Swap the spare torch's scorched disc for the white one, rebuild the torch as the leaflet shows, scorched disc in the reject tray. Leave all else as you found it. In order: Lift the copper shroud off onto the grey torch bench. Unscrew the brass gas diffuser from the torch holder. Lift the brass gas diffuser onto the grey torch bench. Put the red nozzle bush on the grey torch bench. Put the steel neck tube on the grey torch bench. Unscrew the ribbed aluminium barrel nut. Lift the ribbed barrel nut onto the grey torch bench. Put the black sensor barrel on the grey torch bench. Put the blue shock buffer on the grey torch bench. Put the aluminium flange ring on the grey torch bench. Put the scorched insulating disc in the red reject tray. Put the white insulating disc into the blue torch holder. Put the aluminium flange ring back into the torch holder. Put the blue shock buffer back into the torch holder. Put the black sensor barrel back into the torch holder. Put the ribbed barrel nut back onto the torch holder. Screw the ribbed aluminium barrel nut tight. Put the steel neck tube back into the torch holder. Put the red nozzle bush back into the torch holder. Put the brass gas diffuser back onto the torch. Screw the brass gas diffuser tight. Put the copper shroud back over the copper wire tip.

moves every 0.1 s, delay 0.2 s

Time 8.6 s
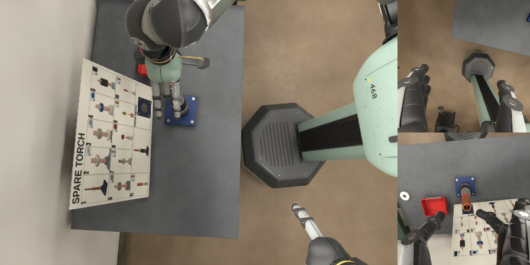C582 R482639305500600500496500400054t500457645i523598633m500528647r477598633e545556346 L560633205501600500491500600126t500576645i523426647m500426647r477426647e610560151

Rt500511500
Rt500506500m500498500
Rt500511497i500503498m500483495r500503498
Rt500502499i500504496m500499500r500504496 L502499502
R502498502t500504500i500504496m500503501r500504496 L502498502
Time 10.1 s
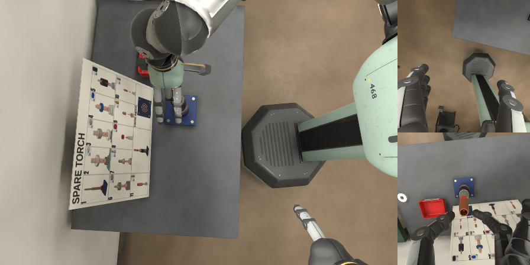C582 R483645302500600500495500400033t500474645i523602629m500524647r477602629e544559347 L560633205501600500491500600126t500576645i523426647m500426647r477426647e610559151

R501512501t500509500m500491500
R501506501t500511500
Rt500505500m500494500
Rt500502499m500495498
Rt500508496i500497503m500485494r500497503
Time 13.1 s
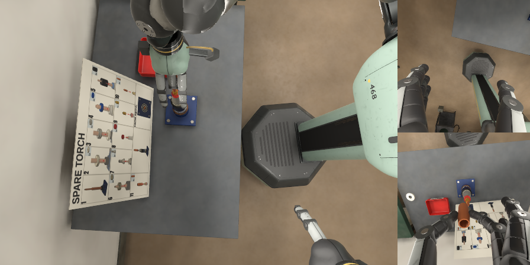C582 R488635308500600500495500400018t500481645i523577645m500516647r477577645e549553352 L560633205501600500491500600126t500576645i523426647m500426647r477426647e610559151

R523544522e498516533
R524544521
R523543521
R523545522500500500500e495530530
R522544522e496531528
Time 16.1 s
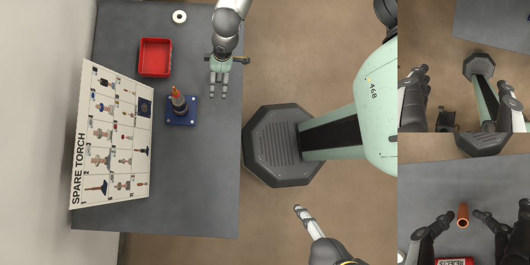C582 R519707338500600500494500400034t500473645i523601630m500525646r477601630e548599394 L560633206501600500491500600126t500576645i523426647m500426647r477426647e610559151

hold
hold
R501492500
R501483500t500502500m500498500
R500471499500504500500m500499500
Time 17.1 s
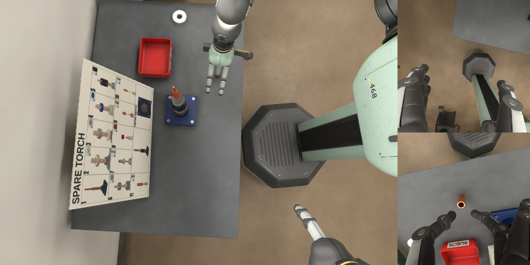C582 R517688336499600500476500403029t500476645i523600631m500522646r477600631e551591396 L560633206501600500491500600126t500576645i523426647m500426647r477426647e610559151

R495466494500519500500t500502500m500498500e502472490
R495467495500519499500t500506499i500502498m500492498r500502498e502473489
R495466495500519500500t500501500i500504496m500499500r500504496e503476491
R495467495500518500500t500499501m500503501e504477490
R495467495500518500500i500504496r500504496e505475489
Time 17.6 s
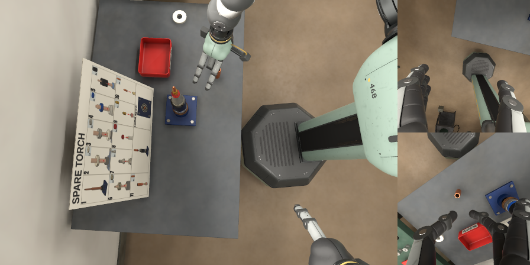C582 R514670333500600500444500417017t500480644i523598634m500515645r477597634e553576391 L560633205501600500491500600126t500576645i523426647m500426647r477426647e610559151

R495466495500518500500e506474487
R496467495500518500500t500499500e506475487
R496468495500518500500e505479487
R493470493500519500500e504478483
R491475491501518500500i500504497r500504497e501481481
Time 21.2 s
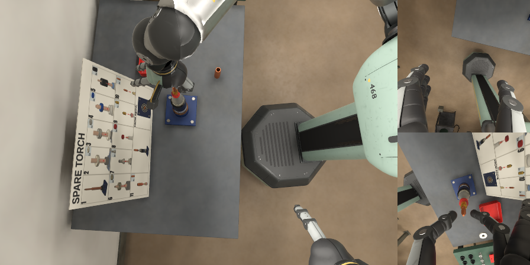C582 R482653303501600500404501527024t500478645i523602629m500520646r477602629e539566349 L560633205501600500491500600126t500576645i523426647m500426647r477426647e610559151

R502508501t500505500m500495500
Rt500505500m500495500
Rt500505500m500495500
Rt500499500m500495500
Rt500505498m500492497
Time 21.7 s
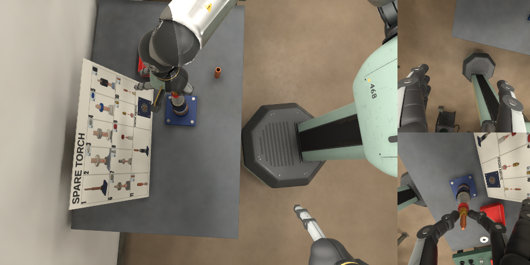C582 R482656303500600500404500527013t500484645i523602629m500514647r477602629e538569350 L560633205501600500491500600126t500576645i523426647m500426647r477426647e610559151

Rt500516493i500496504m500477488r500496504
Rt500527486i500494505m500464477r500494505
Rt500529484i500494505m500462474r500494505
Ri500494505m500462474r500494505
Ri500494505r500494505
Ri500493505r500493505
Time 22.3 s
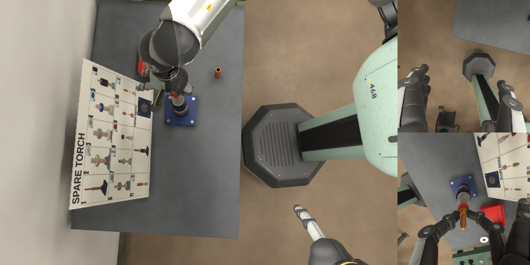C582 R482657303500600500404500527009t500486644i523597634m500512646r477597634e538569351 L560633205501600500491500600126t500576645i523426647m500426647r477426647e610559151

hold
R501498500
R501497500i500496502r500496502
Ri500495503r500495503
hold
Ri500495503r500495503
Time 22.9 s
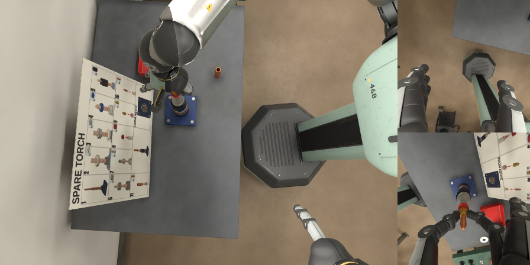C582 R482656303500600500404500527009t500486644i523587641m500512646r477587641e538569350 L560633205501600500491500600126t500576645i523426647m500426647r477426647e610559151

hold
R501497500500492500500
R501497500500478500500
R501498500500468500500e503492493
R501498500499464500500
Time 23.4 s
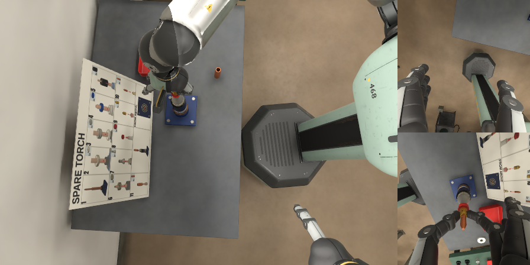C582 R482656303500600500401500512009t500486644i523582644m500512646r477582644e538568350 L560633205501600500491500600126t500576645i523426647m500426647r477426647e610559151

R501497500499464499500
R501498500500463499500
R501498500500471500500
hold
R501498500500497500500
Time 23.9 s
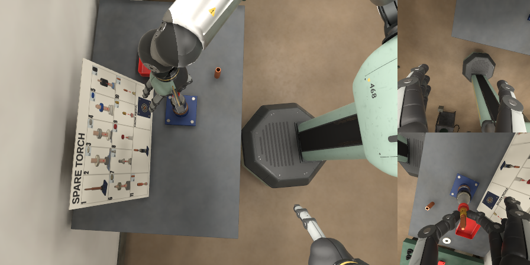C582 R482656303500600500413500450009t500486644i523582644m500512646r477582644e540564348 L560633205501600500491500600126t500576645i523426647m500426647r477426647e610559151

Re501498495
hold
hold
hold
R501498500500478500500t500523489m500468481e498503499
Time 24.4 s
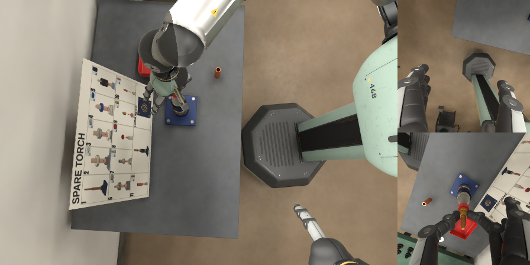C582 R482656303500600500415500448009t500485644i523582644m500512646r477582644e540564348 L560633205501600500491500600126t500576645i523426647m500426647r477426647e610559151

R501497500500455500500t500520491m500472485e498504500
R501498500499446500500t500517493m500476488
R502498500500445499500t500515493m500478489e500500497
R502498500500445499500t500515494m500480491e499501496
R502498500500445499500t500514494m500482491e499501497
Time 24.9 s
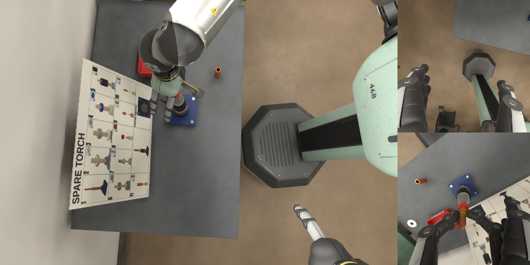C582 R482656302500600500473500404010t500485645i523582644m500512646r477582644e540564348 L560633205501600500491500600126t500576645i523426647m500426647r477426647e610559151

R502498501500446500500t500513495m500483492e499501498
R502498501499446500500e499501499
R502498501499446500500t500512495m500484493e499501498
R502498501500445500500e499501497
R502498501500445500500e499501497
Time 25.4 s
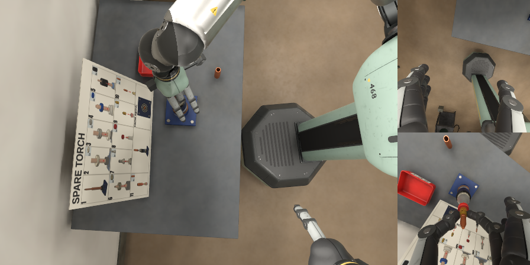C582 R483656302500600499570500428010t500485645i523582644m500512646r477582644e540564349 L560633205501600500491500600126t500576645i523426647m500426647r477426647e610559151

R502498501500446500500e499501497
R502498501500446500500e499501497
R501498501500446500500t500511495m500485493e499501497
R501498502499445499500e499501497
R501498502499445499500e499501498
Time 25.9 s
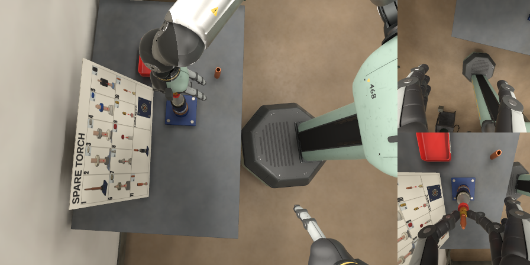C582 R483656303500600500597500523010t500485645i523582644m500512646r477582644e540564348 L560633205501600500491500600126t500576645i523426647m500426647r477426647e610559151

R501498501500445500500e499501498
R501498501500445500500e500500497
R501498501499446500500e500500498
R501498502499445500500e499501499
R501498502499446500500e499500497
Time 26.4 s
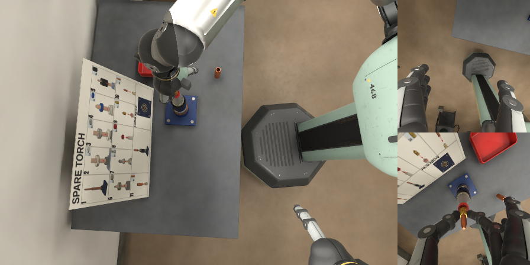C582 R483656303501600500529500596010t500485645i523582644m500513646r477582644e540564348 L560633205501600500491500600126t500576645i523426647m500426647r477426647e610559151

R500498501500445500500t500508497m500488495e500500497
R500498501500445500500t500503499m500496499
R501498501499449500500t500499500m500501500
R501498501499468500500
R501499501500493500500m500501500
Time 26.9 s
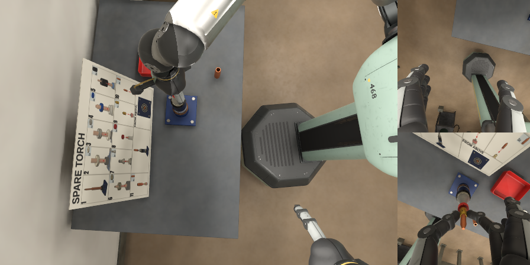C582 R482656303500600500434500575012t500484645i523582644m500513647r477582644e542562347 L560633205501600500491500600126t500576645i523426647m500426647r477426647e610559151

R501499501500522500500t500499500m500501500
R501499501500543500500t500497500m500503500
R501500502500553500500
R502500501500554501500i500503499r500503499
R502499501501553501500t500499500i500511493r500511493
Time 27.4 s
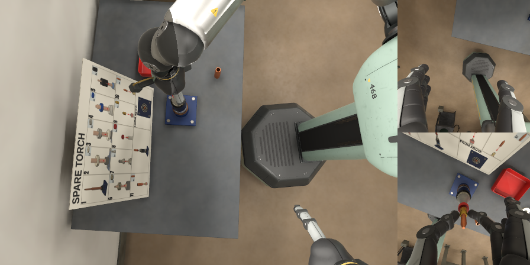C582 R482656303500600500474500597018t500481645i523582644m500517647r477582644e540565349 L560633205501600500491500600126t500576645i523426647m500426647r477426647e610559151

R502499501501555500500i500511493r500511493e495509500
R502500500500555500500m500501500e497506499
R502500500500554500500i500513490r500511491e499501498
R502499501500554500500i500511491r500508494e499501498
R501499501501554501500r500508493e499501498
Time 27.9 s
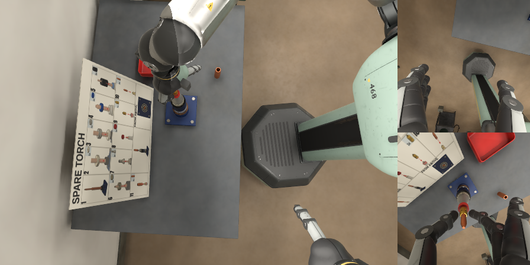C582 R483656303500600500570500571020t500480645i523593637m500518647r477594636e538568350 L560633205501600500491500600126t500576645i523426647m500426647r477426647e610559151

R501500501501554500500e499501497
R501499500500554500500i500504496e499501498
R501499500500555501500e500500498
R501499501500555501500i500503498e499501498
R502499501500554500500e499502498
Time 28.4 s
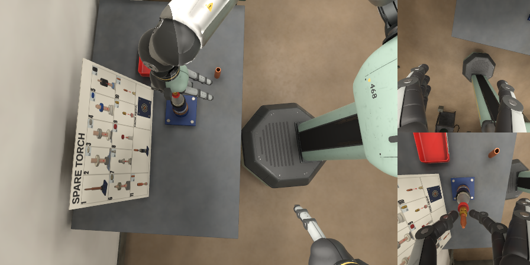C582 R483656302500600500597500477020t500480645i523599633m500518647r477602629e538568350 L560633205501600500491500600126t500576645i523426647m500426647r477426647e610559151

R501500501500554500500i500504496e499501497
R501500501501554500500e499502497
R501499501501554500500i500502498e499501497
R501499501500555501500e499501498
R500499501500555501500e499501498
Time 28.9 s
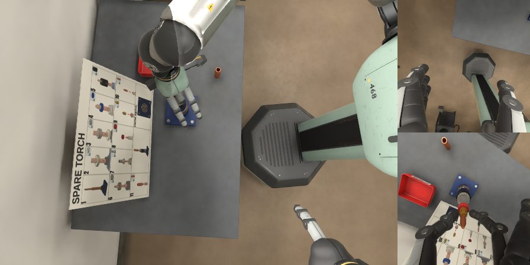C582 R483656302500600500530500405020t500480645i523602629m500518647r477602629e538568350 L560633205501600500491500600126t500576645i523426647m500426647r477426647e610559151

R501499501500555500500e499501497
R501499501500554500500e499502498
R501499501500555501500e499500498
R501500501500554501500e499500498
R501499501500553500500e499501498
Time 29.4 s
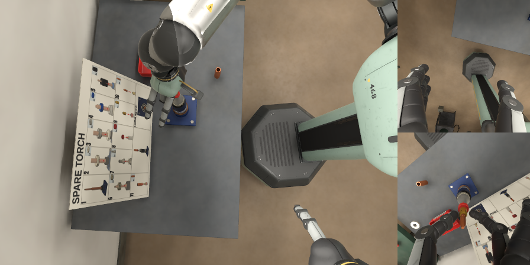C582 R482656302500600500432500427020t500480645i523603629m500518647r477602629e538568350 L560633205501600500491500600126t500576645i523426647m500426647r477426647e610559151

R501499501500553500500t500502500m500497500
R501499501500555501500t500506500m500494500e496507500
R501500502500550501500e499502499
R501499502500531500500t500506500m500494500
Rt500500499m500497500
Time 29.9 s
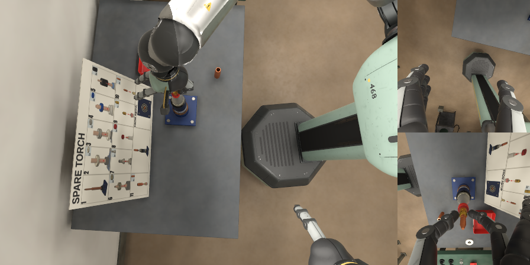C582 R482656303500600500402500518014t500483645i523603629m500514647r477602629e538569351 L560633205501600500491500600126t500576645i523426647m500426647r477426647e610559151

R501499501500501500500t500505498i500499501m500493497r500499501
Rt500509496i500495504m500487494r500495504
Rt500513495i500494505m500483492r500494505
Ri500494505r500494505
R501499501500496500500i500494505r500494505
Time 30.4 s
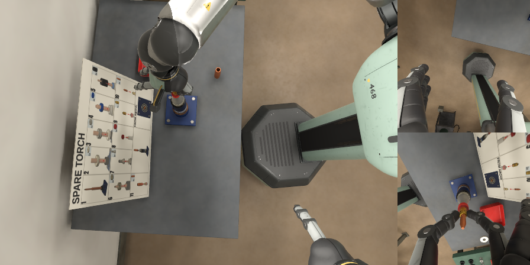C582 R482656303500600500404500527011t500484645i523599632m500512647r477599632e538570350 L560633205501600500491500600126t500576645i523426647m500426647r477426647e610559151

R501499500500477500500i500494505r500493505
R501499500500457500500i500493505r500493505e504491494
R501499500499447500500i500493504r500493504
R501499500499446500500i500493504r500493504
R501499501499445500500i500493504r500493504
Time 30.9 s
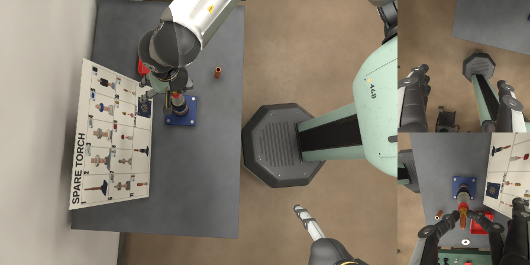C582 R482656303500600500404500473010t500484645i523590639m500512647r477590639e539566349 L560633205501600500491500600126t500576645i523426647m500426647r477426647e610559151

R501499501500446500500i500493504r500493504
R501499500500446500500i500493504r500493504e500499496
R502499500500446499500e497505499
R501499501500446499500
R501499501499446500500e500500498
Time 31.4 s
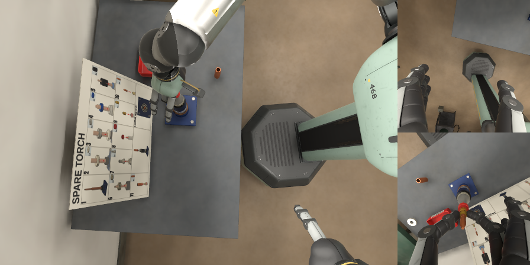C582 R482656302500600500474500403010t500484645i523580644m500512647r477580644e540564348 L560633205501600500491500600126t500576645i523426647m500426647r477426647e610559151

R502499501499445500500e498503500
R502499501500446500500
R501499501500447500500e499501497
R501499501500446500500
R501499501499446499500e499501498
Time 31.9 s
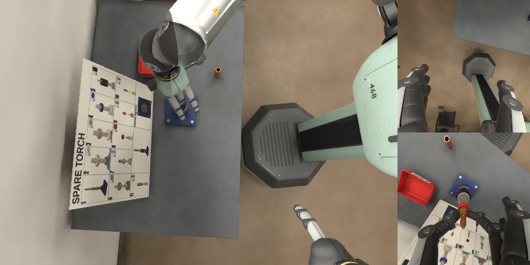C582 R483656303500600500570500429010t500485645i523579645m500512647r477579645e541563348 L560633205501600500491500600126t500576645i523426647m500426647r477426647e610559151

R502498501500445500500e497504499
R501499501500446500500
R501499501500446500500e499500497
R502498501499446500500e497503500
R501499501499446499500e499502499
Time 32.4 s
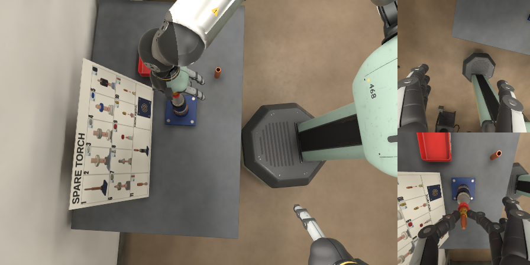C582 R483656303500600500597500524010t500485645i523579645m500513647r477579645e541563348 L560633205501600500491500600126t500576645i523426647m500426647r477426647e610559151

R501499501500446500500e499501496
R501498501500446500500e499502498
R501499501499445500500
R501499501499446500500e499500498
R501498501500446500500e497504499
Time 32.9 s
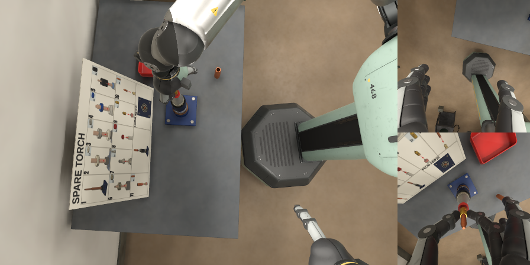C582 R482656303500600500529500596010t500485645i523579645m500513647r477579645e541563348 L560633205501600500491500600126t500576645i523426647m500426647r477426647e610559151

R501499501500445500500t500508497i500499500m500487495
R501499501500445500500t500503499m500496498
R501499501500450500500t500499500i500501500m500501500
R501499501499468499500i500501500
R500499501499494500500t500499500
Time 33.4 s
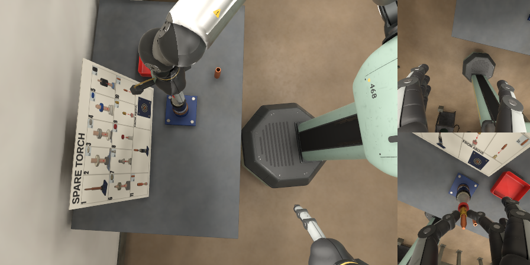C582 R482656303500600501434499575012t500484645i523579645m500514647r477579645e542560346 L560633205501600500491500600126t500576645i523426647m500426647r477426647e610559151

R500499501500522500500t500499500m500500499
R501499502500543500500t500497500m500503500
R502499501500553501500t500496500m500504500
R502500501501554500500
R502500501501555500500t500499500i500509495r500510495
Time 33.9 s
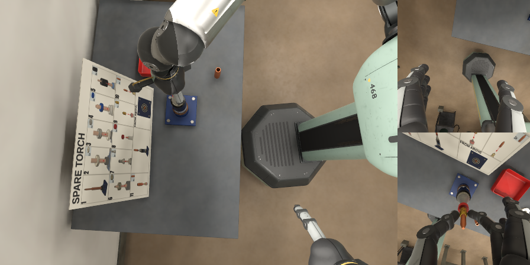C582 R482655303500600500473500596018t500481645i523580645m500517647r477579645e541563348 L560633205501600500491500600126t500576645i523426647m500426647r477426647e610559151

R502499501500555501500i500513492r500514492
R502499501500554501500i500514492r500514492e497506502
R502499501500555500500i500512491r500511492e499502497
R502500501500554500500i500511491r500509493e499501496
R501499500500554500500i500508493r500508493e499501497
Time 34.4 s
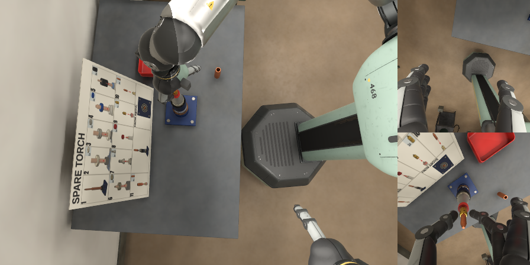C582 R483655303500600500570500572021t500480645i523594636m500518647r477594636e539568350 L560633205501600500491500600126t500576645i523426647m500426647r477426647e610559151

R501499500501554500500i500506495r500509492e498502497
R502500500501554500500e499501497
R501500501500554501500r500504496e499501498
R501499501500554501500r500504496e499501499
R501499501500554500500e499500497
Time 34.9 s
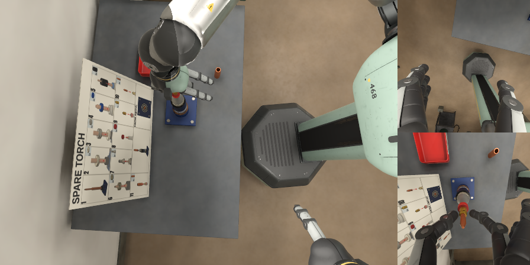C582 R483656303500600500597500476021t500480645i523602629m500518647r477599632e538568350 L560633205501600500491500600126t500576645i523426647m500426647r477426647e610559151

R501499501500554500500r500504496e499501497
R501499500500553500500e499501497
R501499500500554500500e499502498
R501499501501555501500e499502498
R501500502501554501500r500504496e499501497
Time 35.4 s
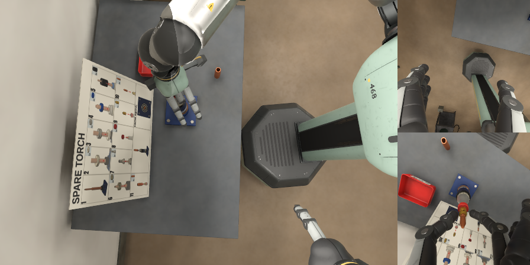C582 R482655302500600500529500404021t500480645i523602629m500518647r477598633e538568350 L560633205501600500491500600126t500576645i523426647m500426647r477426647e610559151

R501500501500555500500e499502498
R501499501500554500500e499501498
R501499501500553501500r500504496e499501498
R500499501500555501500e499501498
R501499502500554500500e499501498
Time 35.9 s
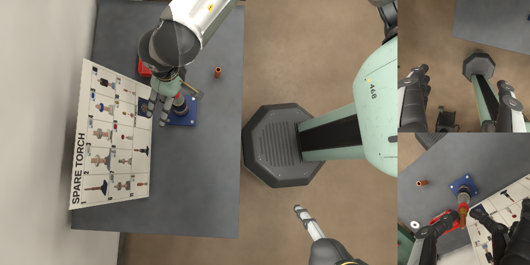C582 R482655302500600500433500426021t500480645i523602629m500518647r477598633e538568350 L560633205501600500491500600126t500576645i523426647m500426647r477426647e610559151

R501499502500553500500t500503500m500497500e498502498
R501500501500554501500t500506500m500494500
R501500501500551501500
R501499502500531500500t500506500m500494500e497506499
R501499502500510500500t500500499m500497499
